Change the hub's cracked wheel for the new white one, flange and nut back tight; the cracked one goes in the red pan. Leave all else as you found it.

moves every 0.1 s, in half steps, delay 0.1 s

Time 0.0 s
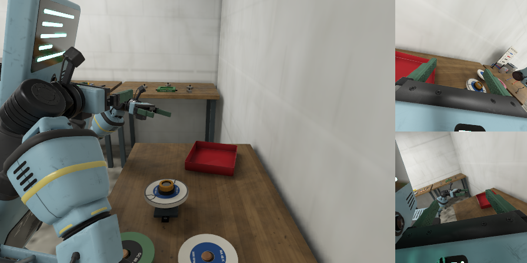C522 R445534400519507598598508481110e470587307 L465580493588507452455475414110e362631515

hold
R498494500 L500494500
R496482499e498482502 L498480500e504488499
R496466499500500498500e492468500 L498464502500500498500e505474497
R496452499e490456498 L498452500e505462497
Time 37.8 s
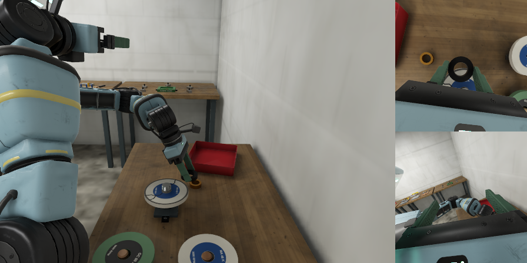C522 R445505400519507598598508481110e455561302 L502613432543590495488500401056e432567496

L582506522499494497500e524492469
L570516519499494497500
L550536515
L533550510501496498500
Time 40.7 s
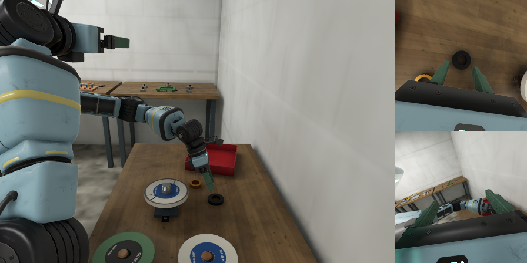C522 R445505400518507598598508481110e455561302 L513628442537589475498474404055e427576498

L416474523434494511500
L410474518432494510491
L404476511431494507500
L401474507432492506500
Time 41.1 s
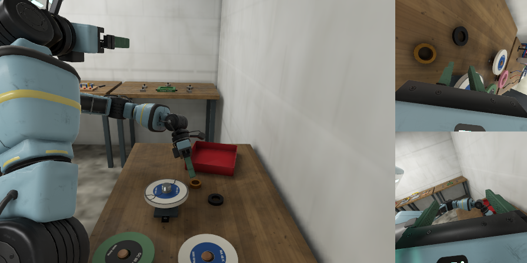C522 R445505400518507598598508481110e455561302 L494623446533570437505432427035e406580515

L403474504436492503500
L407476504438492502500
L419480500447492501500
L435486498459492500500
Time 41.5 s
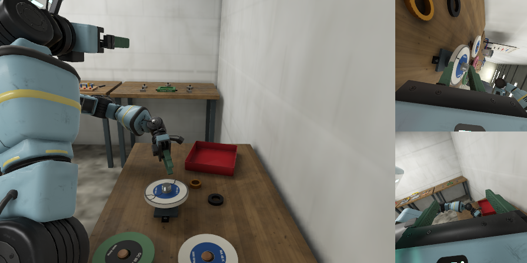C522 R444505400518507598598508481110e455561302 L474618447537538415510408463035e384582523

L455490498470496498500
L471494501481498498500
L487498501491498501500
hold
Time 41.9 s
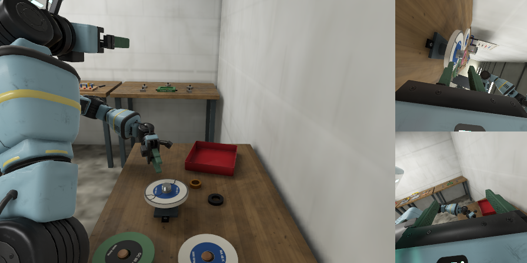C522 R445505400518507598598508481110e455561302 L467616447540524412510403478035e376583524

hold
hold
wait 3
L501508498494500498500e502508496
L501518498489500495500
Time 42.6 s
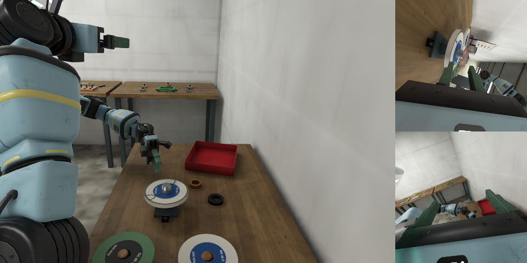C522 R445505400518507598598508481110e455561302 L467617447540523411509403479035e376583524

L502530496482500492500
L502538496477500488500
L503538493477500488500
L506532487480500491500
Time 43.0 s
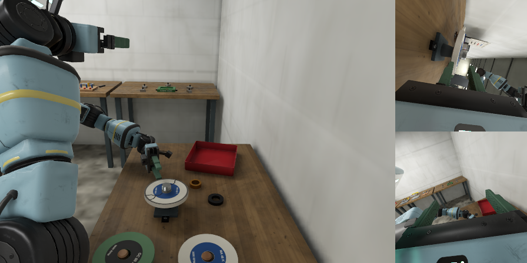C522 R445505400519507598598508481110e455561302 L468624446541506409502400494035e375596518

L510520476487500494500
L513510469494500498500
L518502464
L518502462
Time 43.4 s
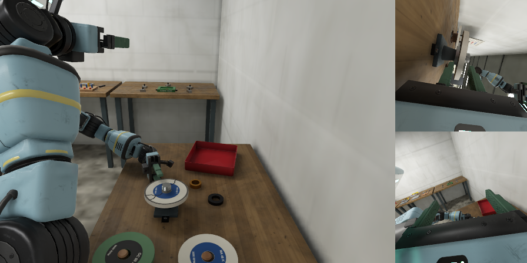C522 R445505400519507598598508481110e455561302 L470627440541500409500400500035e378603512

L514502467
L511502474
L506500485
hold
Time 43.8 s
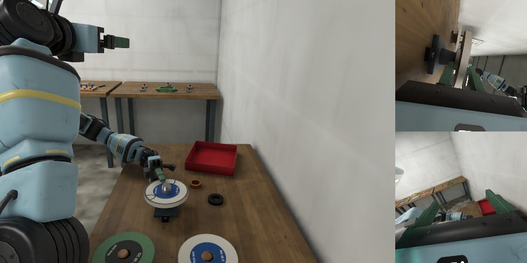C522 R445505400518507598598508481110e455561302 L473627434541500409500400500035e381605510

hold
L499500502500500500465
hold
hold
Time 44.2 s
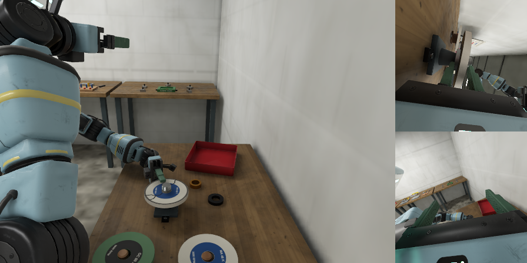C522 R445505400518507598598508481110e455561302 L473627434541500409500400500016e381605510

hold
hold
hold
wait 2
L500486500
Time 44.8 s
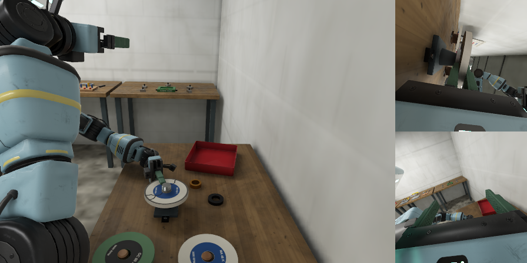C522 R445505400518507598598508481110e455561302 L473627434541500409500400500013e381605510

L500472500
L500462500
L500456500
L502444501
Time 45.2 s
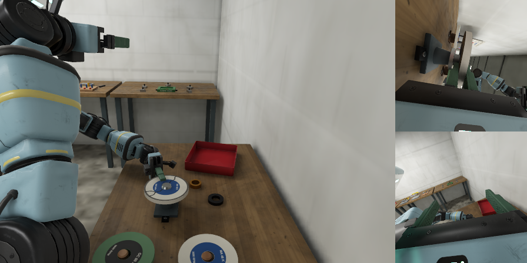C522 R445505400518507598598508481110e455561302 L473622434541501409500400499013e381601513

L507438509500498500500
L521450531507494505500
L541468557512488512500
L553482575516484513500
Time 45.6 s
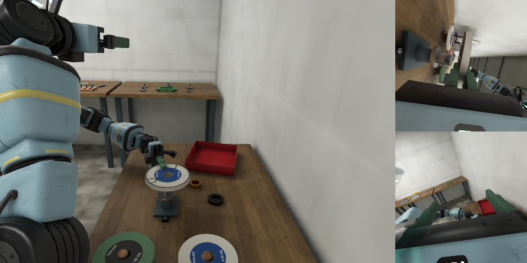C522 R445505400518507598598508481110e455561302 L476610439544505410503400496013e382592519

L558490584518482514500
L558492584520482515500
L558490584520482515500
L557490585520482515500
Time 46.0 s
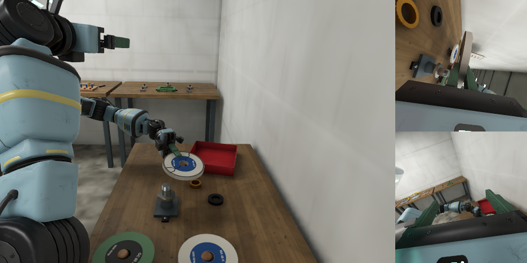C522 R445505400519507598598508481110e455561302 L488608457553523419516403483013e387581523

L557490585520484515500
L557490585520484515500
L556490583518482514500
L555490585518482514500
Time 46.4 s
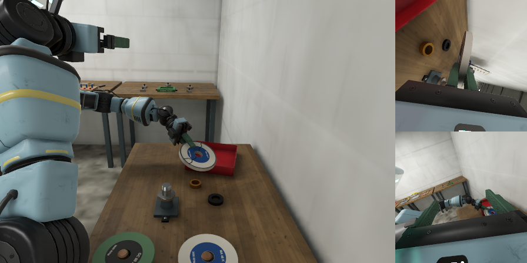C522 R445505400519507598598508481110e455561302 L501607475558542431530409471013e393574523

L555492585518482514500
L552494581516484513500
L548498575515488511500
L546500570512490507500
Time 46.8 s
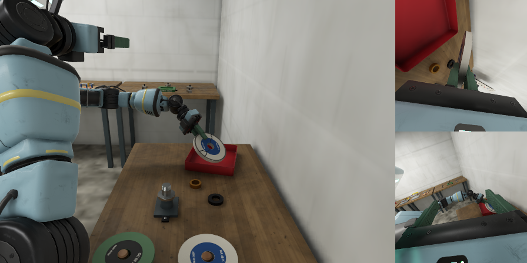C522 R445505400519507598598508481110e455561302 L512606493561557444544418464013e403570520

L543500562510490507500
L531502548507492505500
L521500531504496502500
L511500516
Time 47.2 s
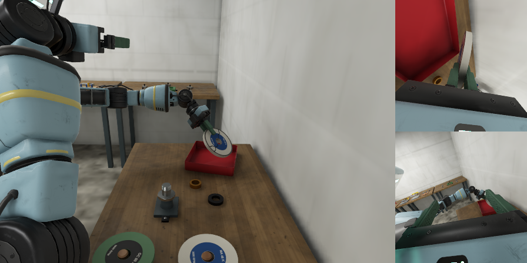C522 R445505400519507598598508481110e455561302 L520606505560564452551423462013e412569515

hold
hold
L498498499500500500500
L500498500
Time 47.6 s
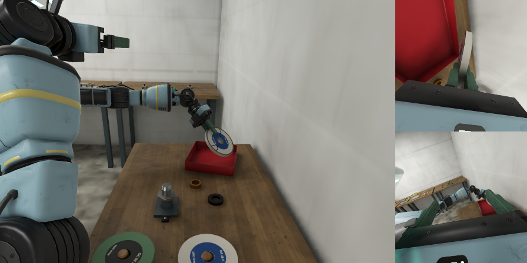C522 R445505400518507598598508481110e455561302 L521606506560564453551423461013e412569514

hold
hold
L502510501501500498500
L504524500
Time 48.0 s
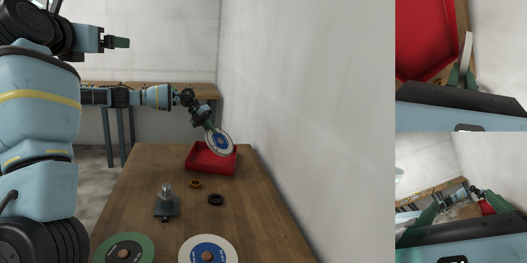C522 R445505400518507598598508481110e455561302 L521607506560564453551423461013e413569514

L506542501
L506550501
L504554500
L502548501
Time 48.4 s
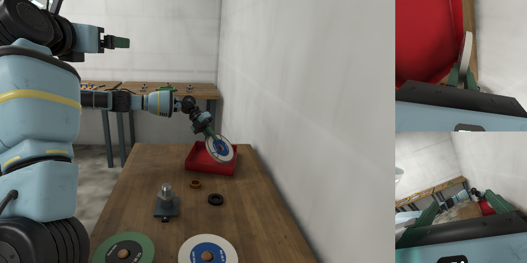C522 R445505400519507598598508481110e455561302 L523617506560564453551423461013e415573511

L500536500
R500500500 L499520502
R508504497503494503500 L498512499
R517510492509488510500 L498512499
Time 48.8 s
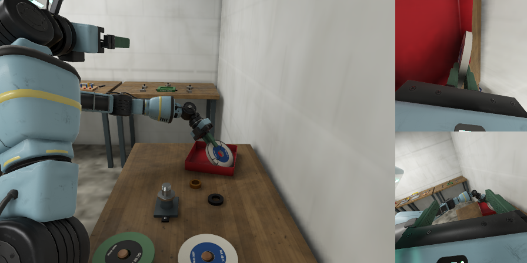C522 R445505400517506598598509483110e455562302 L522623507560564453551423461013e416576509

R533518484514480517500
R545524476519474521500 L500502500500500500540
R559532469526466531500 L500502500501500503540
R568538464532460538500 L500502500501500503540
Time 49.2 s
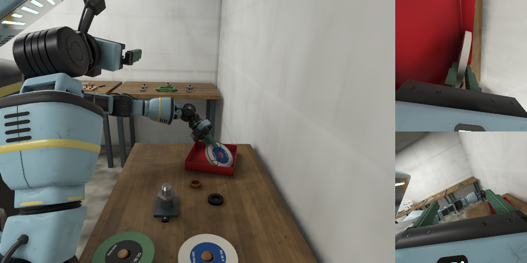C522 R454510395498494600596526504110e451580301 L522624506560564453551423461033e417576509

R576544461532460542500e462604547 L502500501500500500533
R577546457532462542500
R575550456533464545500
R575554456530468548500 L497500501
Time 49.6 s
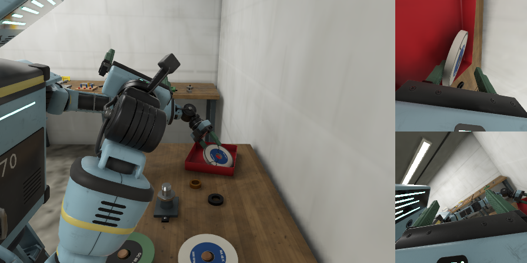C522 R471520386477466591578550538110e443599311 L523625506560564453551423461066e417576508

R574560455527474549500 L491508505
R572564455524480550500 L487520510
R568572458519488552500 L484528513
R565576460515492552500 L484528511
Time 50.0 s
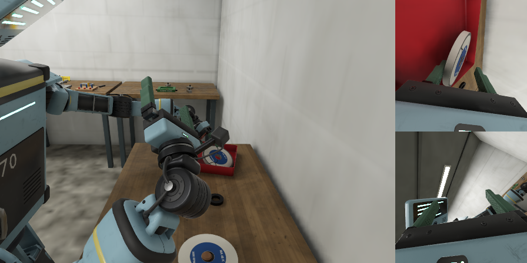C522 R487534377481442579549565559110e436609316 L520628508560564453551423461066e415578509

R560584461508500553500 L487526510
R555592463500508555500 L488526508502500501500
R545602465493516556500e436546462 L491520507508500508500
R536606468485524555500e429542448 L491514507513500516500
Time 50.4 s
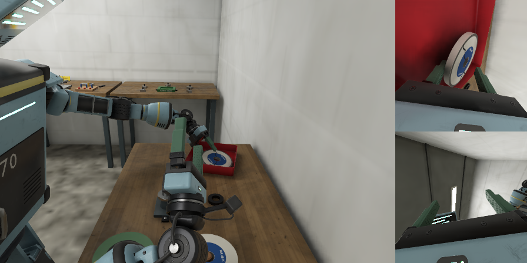C522 R499554369509439578522578559110e425618310 L518634510559566454552425459066e415580509

R525608472476530551500 L491510507517500522500
R515610476468534549500 L489510506518500525500
R506602481464534543500 L491506507515500520500
R499590482464532537500 L492502508510500513500
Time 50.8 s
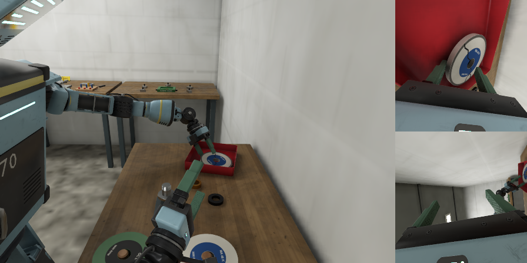C522 R503577363546466582502593537110e410621291 L516636511548580463563440451066e418576508

R495566487471526527500 L495500507506500507500
R495538491483516514500 L497500503
R499522493490508509500e508458451
R502522496490508509500e510460461 L497502501
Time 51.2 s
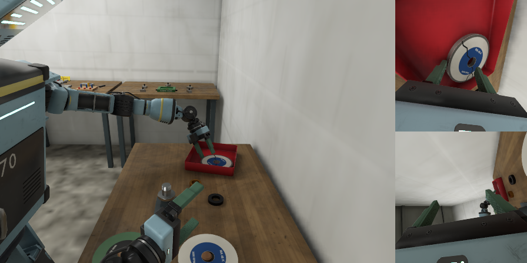C522 R502587362561486578493597523110e409610272 L515636512545582465565443450066e418575508

R500518496491508507500e512456462 L497500501
R494512498491506505500e508466471
R493512501491504505500e494506499 L497502503
R496514500493504506500e477542527
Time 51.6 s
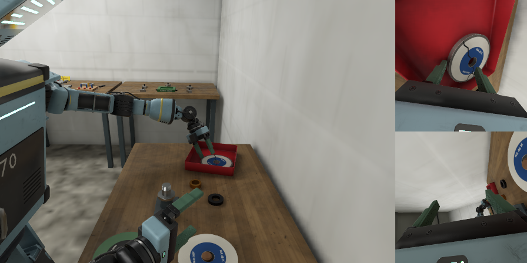C522 R501590361564494576490598517110e410605267 L514636512545582465565443450066e418575508

R497518497492508508500e471552537 L497500503
R498518495491508507500e474542535
R498520495491508507500e478536532 L497500501
R490536493480514511500e467550551 L497494503
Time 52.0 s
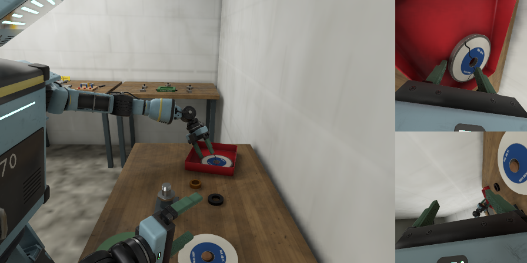C522 R501594360569502573486598511110e404614275 L514636513545582465565443450066e417575509

R482560490465524520500 L493490506
R478568486459528524500 L491478507
R476564485459528524500 L487464510
R480552487465524520500 L484452511
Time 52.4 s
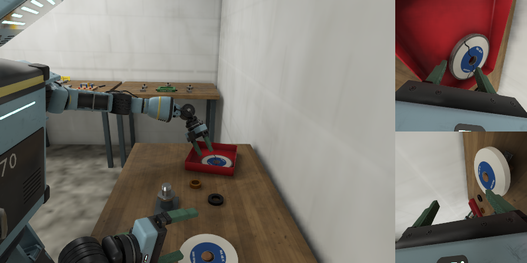C522 R497607358578531555470595489110e397625287 L512631515545582465565443450066e414573512

R484536491475518513500 L484446513
R492522494484510506500 L480444515
L477440518
L477444518
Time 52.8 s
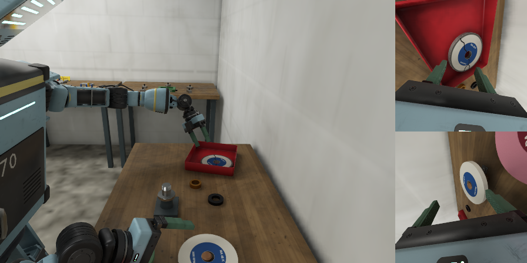C522 R494613356580542543463591480110e396627292 L508619518545582465565443450066e408567517

L483458514
L488476508
hold
R500500500 L499496502
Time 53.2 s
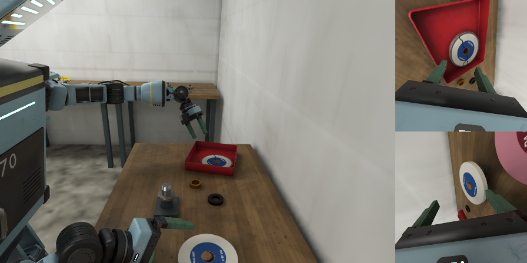C522 R495613356580542543463591480110e396627292 L505613520545582465565443450066e405565520

hold
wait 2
R499500502
R499496506500498500500
R497492518501492498500
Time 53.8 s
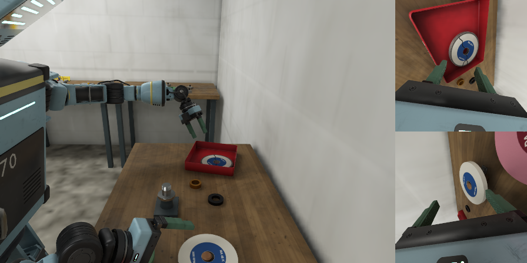C522 R494612357580542544463591480110e396627292 L505613520545582465565443450066e405565520

R493486532501484494500e514492488
R488480543501478492500e518488484
R482474553503474488500e520486485
R475468563506468487500e522486485
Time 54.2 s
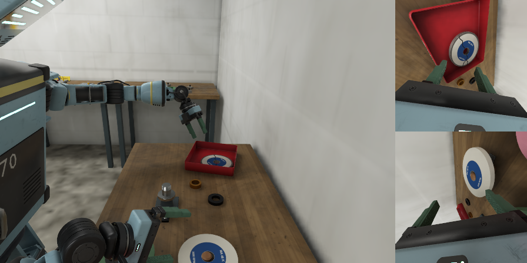C522 R492608366575536555472593476110e400625289 L505613520545582465565443450066e405565520

R468466569506464485500e527482483
R462462573507460483500e530478480
R453458573509458484500e534474477
R446458570512458483500e535470474
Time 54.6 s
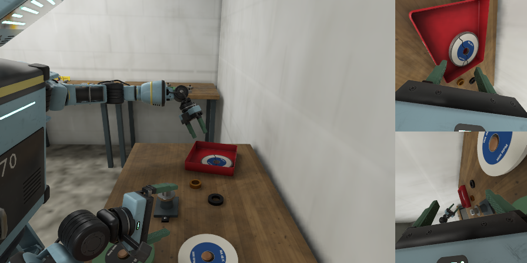C522 R483600381559525576490597476110e406620286 L505613520545582465565443450066e405565520

R440458563513458484500e534468471
R437458556515460485500e534464471
R439458546517462486500e535460469
R444460535520466489500e535456469
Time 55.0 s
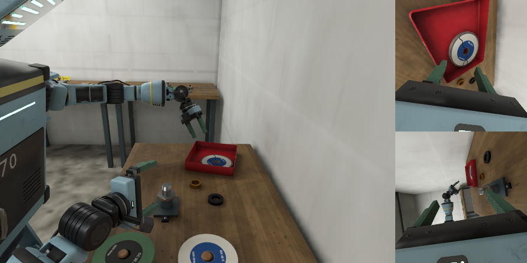C522 R470591393537510592508599486110e413613280 L505613520545582465565443450066e405565520

R453462523520474493500e533454469
R462466512519480495500e529450467
R473470502520486498500e528448466
R490476493519494502500e523448466
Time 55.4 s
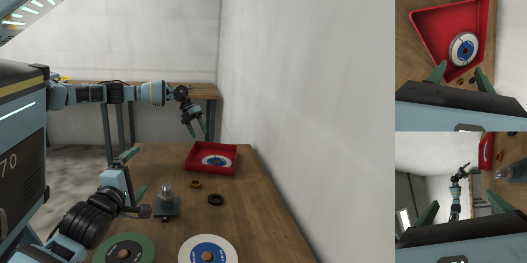C522 R462584396522495597513599502110e419603273 L505613520545582465565443450066e405565520

R506482485515504504500e520450469
R521488476513510506500e513450471
R531498470509516508500e510452472
R545506461507524509500e508450471
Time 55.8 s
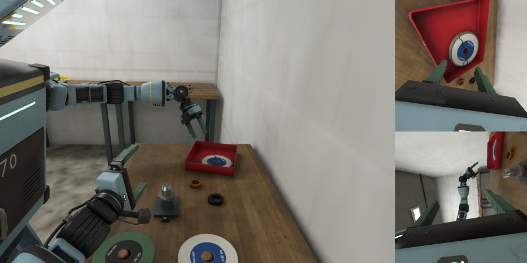C522 R465582392529487595509599511110e423593267 L505613520545582465565443450066e405565520

R550510454502528510500e503452473
R554524449497530512500
R557526444493532510500
R557532439492534509500
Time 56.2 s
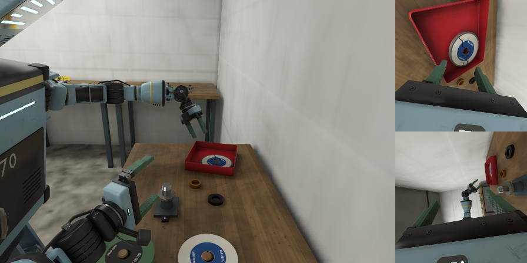C522 R477586381550491586503600509110e423583261 L505613520545582465565443450066e405565520

R551534437490532509500
R547536437489530510500
R541534441489528510500
R533532444488526508500
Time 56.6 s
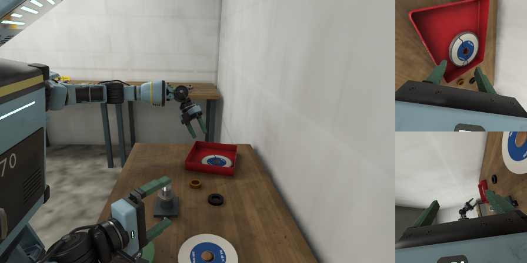C522 R487593368568501573497600501110e421577257 L505613520545582465565443450066e405565519

R525528452489522506500e498478488
R519524460491518507500
R514516471493512506500
R508508482495508502500
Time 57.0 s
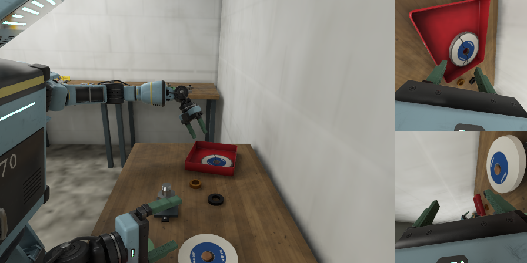C522 R492598359577510563492600494110e421574255 L505613520545582465565443450066e405565520

R504504491
R501502498
hold
R500500500
hold
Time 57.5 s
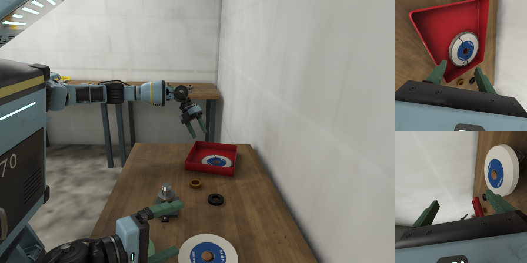C522 R492599358578510562492599493110e420574255 L505613520545582465565443450066e405565520

R500506500498502504500
R502514501496506509500
R502526501490510518500
R504540502483516525500
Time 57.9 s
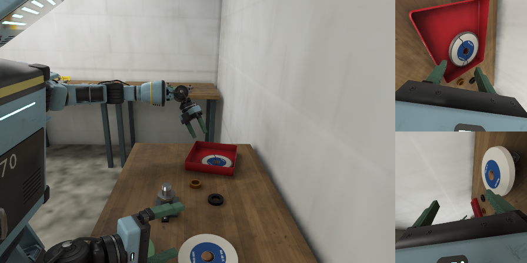C522 R493602358580518558485598490110e422573256 L505613520545582465565443450066e405565520

R504550502481518529500
R503554503482518527500
R506552502487514520500e533496529
R511548505493506512500
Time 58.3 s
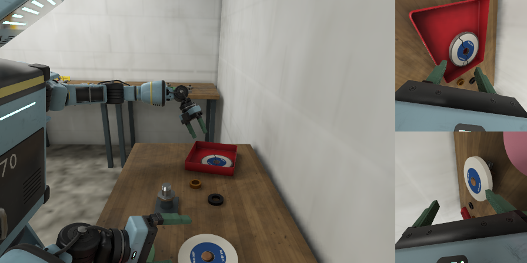C522 R494613359580539545465592481110e430571262 L505613520545582465565443450066e405565520

R517544507498502506500
R519542511
R527530514502500501500
R530522515
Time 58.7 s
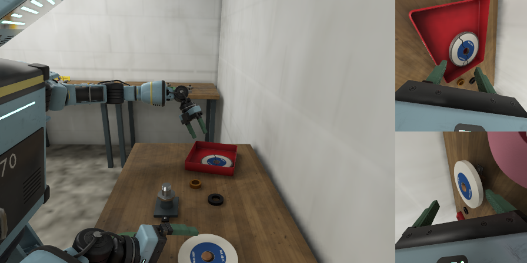C522 R498621361580542544463591481110e433575266 L505613520545582465565443450066e405565520

R529516514
R525512513500500500460
R516508509500500500460
R507504505500500500460
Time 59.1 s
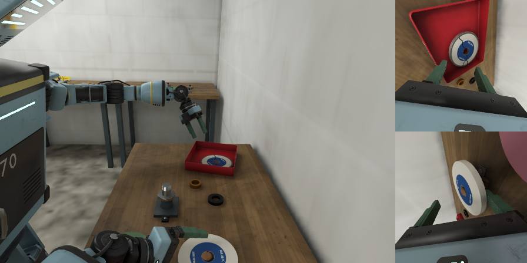C522 R503625364579542544462591481090e436577270 L505613520545582465565443450066e405565520

R504498502501500498460
R506496502501500498460
R502500501500500500460
R500498500500500500460
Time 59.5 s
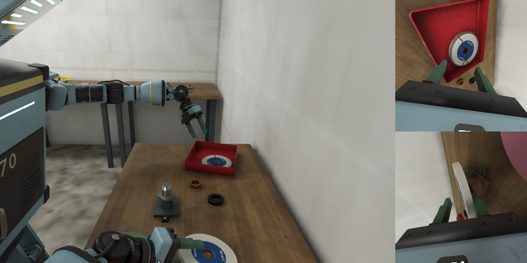C522 R503624364580542544463591481032e436577270 L505613520545582465565443450066e405565520

R500500500500500500467
hold
hold
hold
hold
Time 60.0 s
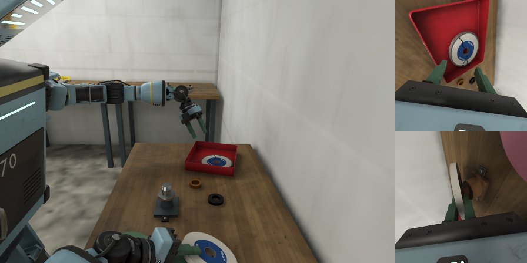C522 R503625364579542544462591481013e436577270 L505613520545582465565443450066e405565520

R499482502
R499464502
R497454507502502496500
R491456516502502494500e509486504
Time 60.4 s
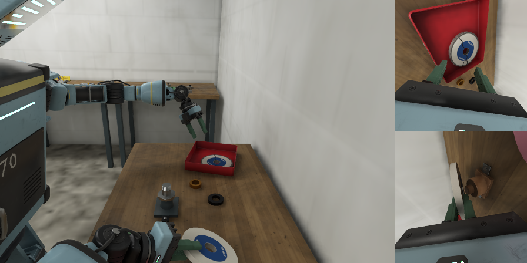C522 R503619364580542543462591481013e436574270 L505613520545582465565443450066e405565520

R476464540504502491500e517504521
R465472561506504485500e520526539
R456480577508506482500e523546558
R451482583508506482500e524552571
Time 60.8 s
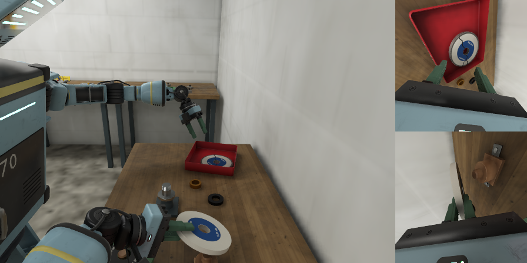C522 R496613376585533542471595486013e441578277 L505613520545582465565443450066e405565520

R447488588508506482500e523558582
R448482586509506480500e518556589
R448484586509506480500e513552595
R448486584508506482500e507548599
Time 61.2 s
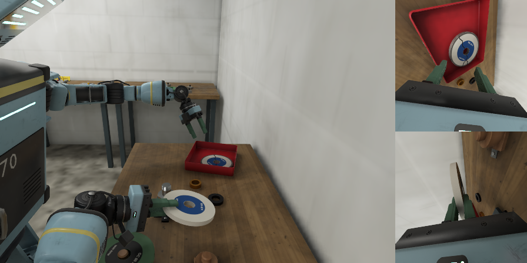C522 R485610394590518539483598493013e445590296 L505613520545582465565443450066e405565520

R450492581507506483500e499544598
R452498575506504485500e494540591
R457506571506502487500e490536585
R459512565505502489500e486532579
